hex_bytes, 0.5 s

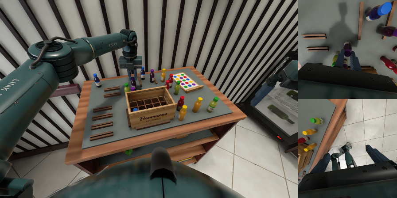R 361 236 195, 0 100 0, 86 0 -50, 110. L -90 365 532, 0 100 0, 100 0 0, 19. Base. Head 5 45. Camera 467, 0 71 71, 100 0 0

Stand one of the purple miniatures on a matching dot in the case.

8008008008008008000007F480B6EA800800800FFF800800800800800
